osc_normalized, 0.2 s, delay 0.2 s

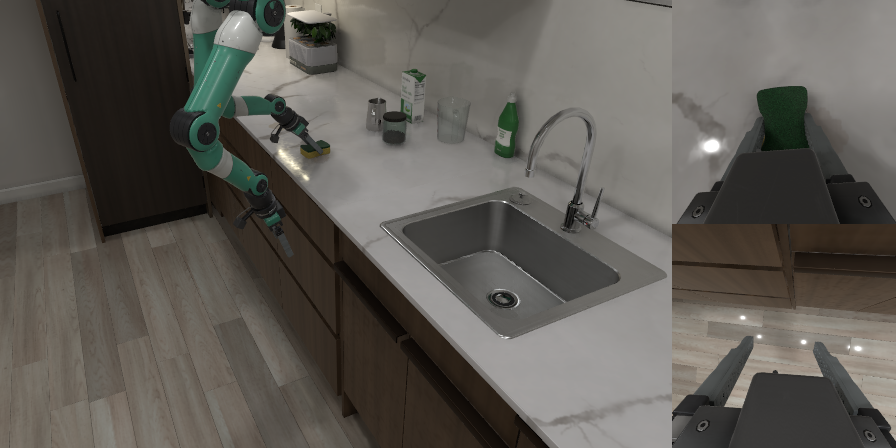R 20 -191 865, 33 14 -93, 2 -99 -14, 80. L 319 246 936, 62 7 -78, 11 -99 0, 48. Base. Camera -413 -1462 1715, 37 78 -51, 90 -44 -2

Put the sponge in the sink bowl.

[0.000, 0.000, 0.000, 0.000, 0.000, 0.000, -1.00, 0.009, -0.210, 0.014, 0.004, -0.002, -0.109, -0.14, 0.000, 0.000, 0.000]
